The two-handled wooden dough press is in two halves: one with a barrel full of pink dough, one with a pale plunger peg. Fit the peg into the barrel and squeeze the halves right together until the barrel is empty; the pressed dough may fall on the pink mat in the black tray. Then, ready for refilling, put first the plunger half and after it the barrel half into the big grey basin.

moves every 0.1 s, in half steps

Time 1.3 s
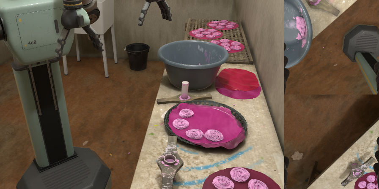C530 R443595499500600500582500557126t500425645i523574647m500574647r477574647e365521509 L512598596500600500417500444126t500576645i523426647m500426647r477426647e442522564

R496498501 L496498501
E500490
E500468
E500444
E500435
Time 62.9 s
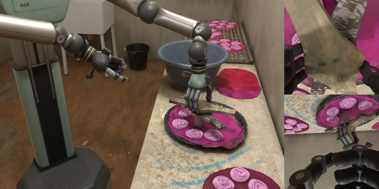C530 R481630513581559492509500600000t500499645i523511609m500512609r477511609e368559470 L560671528511599487576500564076t500549645i523455647m500455647r477456647e506589594

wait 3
L496492501
L496486501
L497476503
L497470503
L496466501
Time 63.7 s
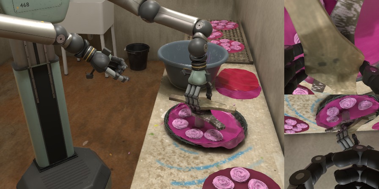C530 R481630513580559492509500600000t500499645i523511609m500512609r477511609e368559470 L560667528511598487577500564076t500549645i523455647m500455647r477456647e506588595

L496468501
L496474501
L498480501
L496488501
hold
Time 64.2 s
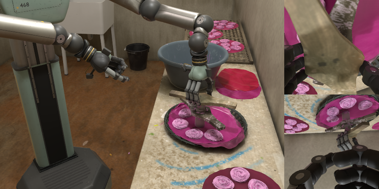C530 R481630513580559492509500600000t500499645i523511609m500512609r477511609e368559470 L560662528511598487577500564076t500549645i523455647m500455647r477456647e507586595

hold
hold
R496498501
hold
hold
L494496502
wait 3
L496490501
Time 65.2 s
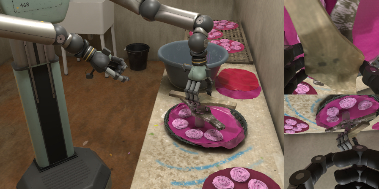C530 R481630513580559492509500600000t500499645i523511609m500512609r477511609e368559470 L560662528511599487576500564076t500549645i523455647m500455647r477456647e507587596

L496480501
L497468503
L496456501
L496446499e515460495
L496438501e524438503
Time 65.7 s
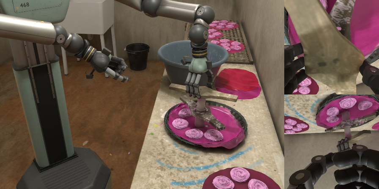C530 R481630513580559492509500600000t500499645i523511609m500512609r477511609e368559470 L560652527511598486577500564076t500549645i523455647m500455647r477456647e509582596

L496436507e525430513
L496438514498498499500e524436524
L497438532493496498500e522450552
L499440552489496497500e517460585
L500442577482494495500e512462622
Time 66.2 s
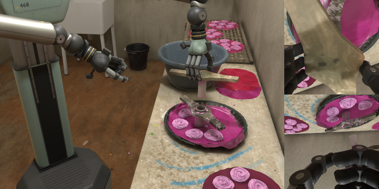C530 R481630513581559492509500600000t500499645i523511609m500512609r477511609e368559470 L560636536514597480575503567076t500549645i523455647m500455647r477456647e516567611

L499444594475494495500e499468647
L496446604474494495500e481468656
L498450609472492496500
L500460611474492497500
L501470613479492500500
